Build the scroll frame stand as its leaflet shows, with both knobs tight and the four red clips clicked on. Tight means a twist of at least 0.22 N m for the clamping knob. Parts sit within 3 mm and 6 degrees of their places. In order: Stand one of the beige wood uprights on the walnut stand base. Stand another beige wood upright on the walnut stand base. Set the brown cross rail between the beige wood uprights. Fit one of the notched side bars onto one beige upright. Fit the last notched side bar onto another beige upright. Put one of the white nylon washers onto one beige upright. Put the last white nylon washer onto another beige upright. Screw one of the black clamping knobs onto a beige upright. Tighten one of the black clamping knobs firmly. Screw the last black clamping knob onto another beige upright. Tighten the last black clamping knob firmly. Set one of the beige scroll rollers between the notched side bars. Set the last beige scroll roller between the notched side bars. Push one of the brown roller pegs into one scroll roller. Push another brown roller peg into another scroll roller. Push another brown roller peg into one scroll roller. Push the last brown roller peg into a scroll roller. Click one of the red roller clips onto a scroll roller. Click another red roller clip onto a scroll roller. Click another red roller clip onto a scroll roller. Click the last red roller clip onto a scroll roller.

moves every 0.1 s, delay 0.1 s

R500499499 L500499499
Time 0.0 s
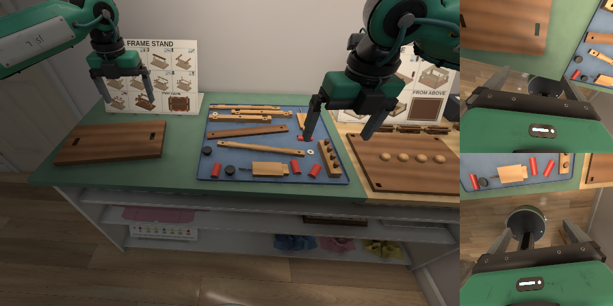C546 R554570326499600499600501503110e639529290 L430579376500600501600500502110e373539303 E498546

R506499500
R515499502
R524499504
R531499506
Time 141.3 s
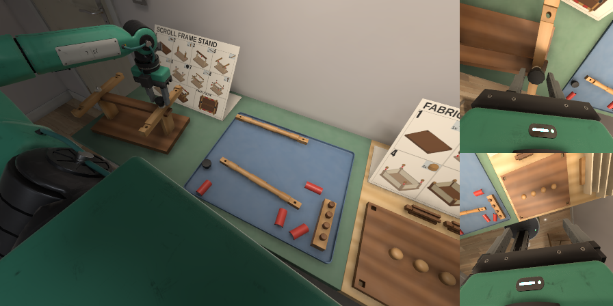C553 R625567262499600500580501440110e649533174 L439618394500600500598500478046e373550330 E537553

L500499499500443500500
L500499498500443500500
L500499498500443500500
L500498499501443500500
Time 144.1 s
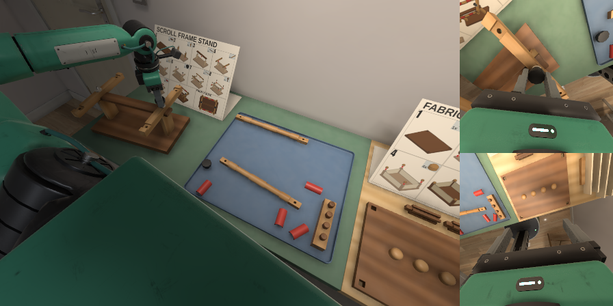C553 R625567262499600500580501440110e649533174 L439618395500600501532501405034e373549330 E537553

L500499499500529500500
L501499498500542500500
L500499498500550500500
L500499499500554500500
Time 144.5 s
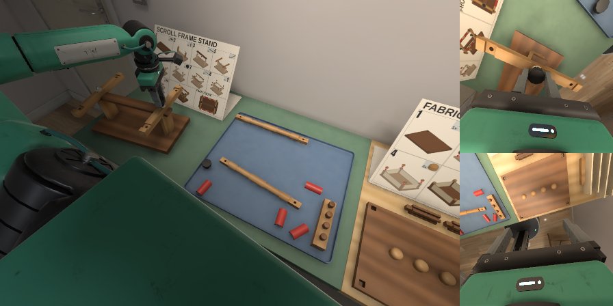C553 R625567262499600500580501440110e649533174 L439618394500600501484501401034e373548330 E537553

L500499499499554500500
L500499499499554500500
L500499498500555500500e500505501
L500499498500555500500
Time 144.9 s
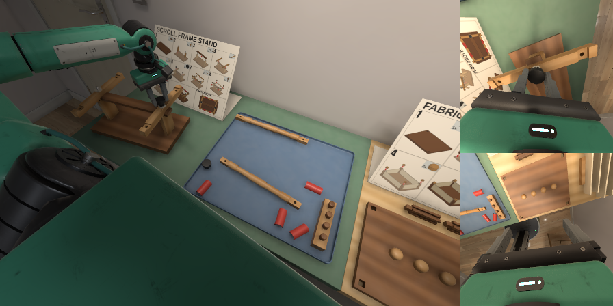C553 R625567262499600500580501440110e649533174 L439617395501600501417501444034e373548329 E537553

L500499498500555500500
L500499499500555500500
L500499499500555500500
L500499499500554500500
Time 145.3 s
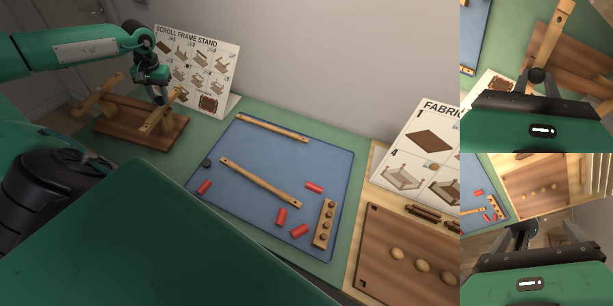C553 R625567262499600500580501440110e649533174 L440617394501600501403501523034e373548329 E537553

L499499499500554500500
L499499499500555500500
L500499499500555500500
L500499498500555501500
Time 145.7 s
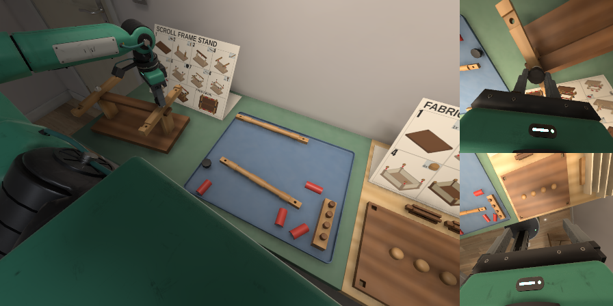C553 R625567262499600500580501440110e649533174 L439617394502600500451501587034e373548329 E537553

L499499498500555500500
L499499499500555500500
L500499499500554500500
L500499499500554500500
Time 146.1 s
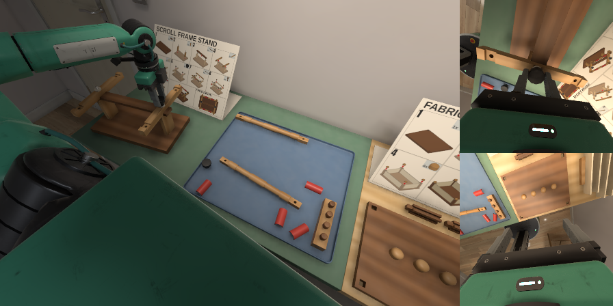C553 R625567262499600500580501440110e649533174 L439617394501600499531500595034e373548330 E537553

L500499499500555500500
L500499499500555500500
L500499499500554500500
L499499499500555500500
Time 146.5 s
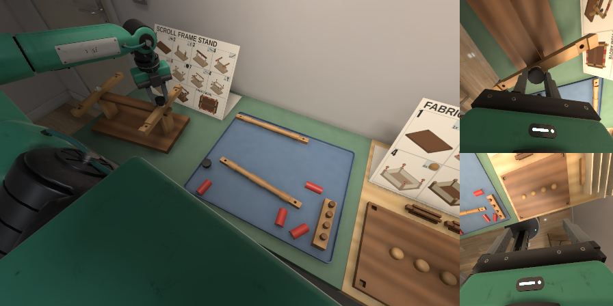C553 R625567262499600500580501440110e649533174 L439617394500600499591500542034e373549330 E537553

L499499499500555500500
L500499499500554500500
L500499499500551500500
L500499499500532500500
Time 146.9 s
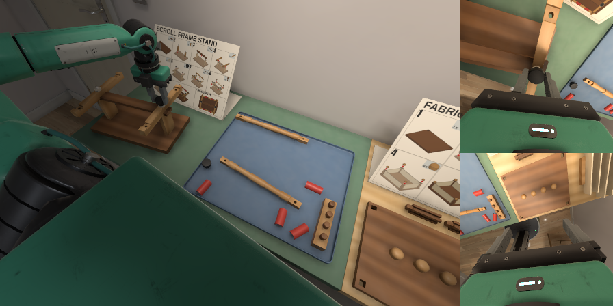C553 R625567262499600500580501440110e649533174 L439617394499600500593501463034e373549330 E537553

L500499499500511500500
L500499499500502500500
hold
hold
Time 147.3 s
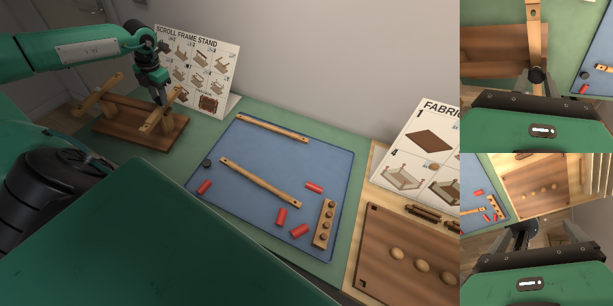C553 R625567262499600500580501440110e649533174 L439617394499600500584501446034e373549330 E537553

L500499499500500500512
hold
hold
hold
L499499498500496500500
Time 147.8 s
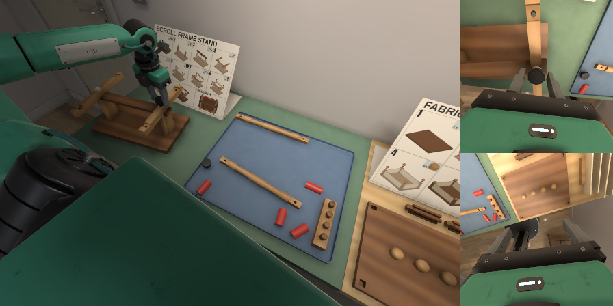C553 R625567262499600500580501440110e649533174 L439617394499600500584501446046e373549330 E537553

L499499498500476500500
L500499499501455500500
L500499499501445500500
L500499498500443500500
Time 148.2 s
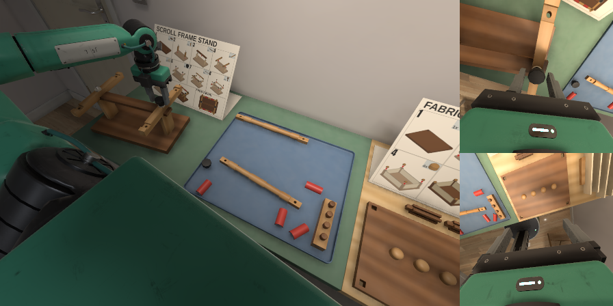C553 R625567262499600500580501440110e649533174 L439617394499600500598501478046e373549330 E537553

L500499499500442500500
L500499499501443500500
L500499499501443500500
L500499499500443500500
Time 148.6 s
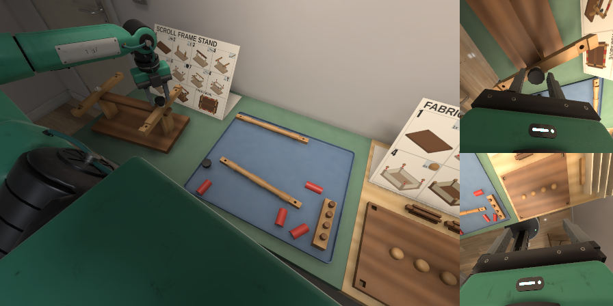C553 R625567262499600500580501440110e649533174 L439617394500600500580500560046e373549330 E537553

L500499499500443500500
L500499499501443500500
L500499498501443500500
L500499498500443500500
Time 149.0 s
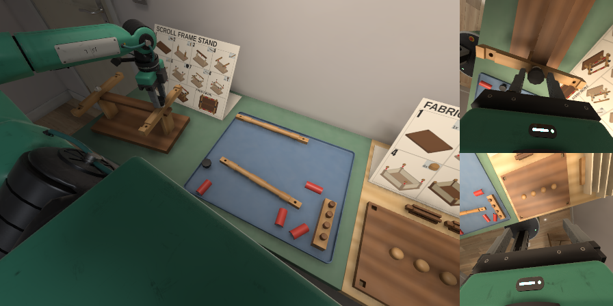C553 R625567262499600500580501440110e649533174 L439617394501600500507500600046e373548330 E537553

L500499499500443500500
L500499499501442500500
L500499499501442500500
L500498499500443500500
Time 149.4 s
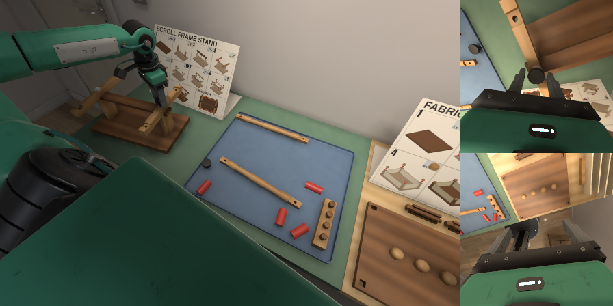C553 R625567262499600500580501440110e649533174 L440617394501600500428501570046e373548330 E537553

L500498499500443500500
L499499499501443500500
L499499499501443500500
L500499498500443500500
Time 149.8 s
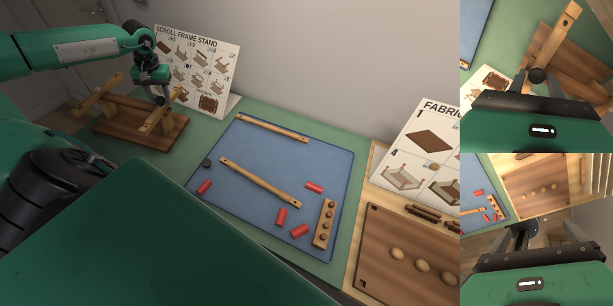C553 R625567262499600500580501440110e649533174 L439617394501600501400501491046e373547329 E537553

L500499498500443500500
L500499499500443500500
L500499499500443500500
L499499499500443500500
